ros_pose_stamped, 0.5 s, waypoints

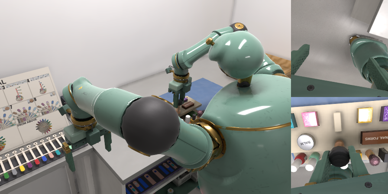R 443 -80 130, 1 0 -100, 11 -99 0, 34. L 328 437 217, 0 0 -100, 0 -100 0, 110. Base. Camera -184 672 745, 64 -56 -52, -66 -75 0
right_pose: {position: {x: 0.4432, y: -0.0796, z: 0.1299}, orientation: {x: 0.999, y: 0.053, z: 0.004, w: 0.001}}
right_gripper: {position: 0.0341}
left_pose: {position: {x: 0.3277, y: 0.4374, z: 0.2173}, orientation: {x: -1.000, y: 0.000, z: 0.001, w: 0.000}}
left_gripper: {position: 0.1100}
base: {forward: 0.0000, left: 0.0000, turn_left: 0.000}

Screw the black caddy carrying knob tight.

right_pose: {position: {x: 0.4455, y: -0.0806, z: 0.1304}, orientation: {x: 0.885, y: -0.465, z: 0.005, w: -0.002}}
right_gripper: {position: 0.0000}
left_pose: {position: {x: 0.3284, y: 0.4375, z: 0.2172}, orientation: {x: -1.000, y: 0.000, z: 0.001, w: 0.000}}
base: {forward: 0.0002, left: 0.0000, turn_left: 0.000}
